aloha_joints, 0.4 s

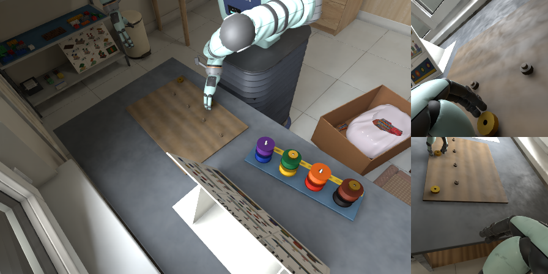R joints 40 94 -25 105 143 -94 12, 423 -367 901, -45 -3 -89, 64 69 -34, 81, tips 13 -10 103, 18 89 104, 3 90 105. L joints 114 26 -116 126 -151 103 -47, 390 73 763, 0 0 -100, -82 -57 0, 39, tips 13 -13 104, 20 -65 105, 6 -65 105. Torso joints 161. Base. Camera 873 617 1500, -38 -47 -80, -72 70 -7
[1.986, 0.455, -2.023, 2.199, -2.627, 1.805, -0.825, 0.49, 0.013, -0.013, 0.104, 0.020, -0.065, 0.105, 0.006, -0.065, 0.105, 0.697, 1.642, -0.428, 1.830, 2.502, -1.632, 0.208, 1.00, 0.013, -0.010, 0.103, 0.018, 0.089, 0.104, 0.003, 0.090, 0.105, 0.161, 0.000, 0.000, 0.000]

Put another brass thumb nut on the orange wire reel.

[1.990, 0.451, -2.029, 2.198, -2.623, 1.796, -0.817, 0.33, 0.013, -0.022, 0.104, 0.020, -0.057, 0.105, 0.006, -0.057, 0.105, 0.698, 1.643, -0.427, 1.830, 2.503, -1.633, 0.208, 1.00, 0.013, -0.010, 0.103, 0.018, 0.089, 0.104, 0.003, 0.090, 0.105, 0.161, 0.000, 0.000, 0.000]
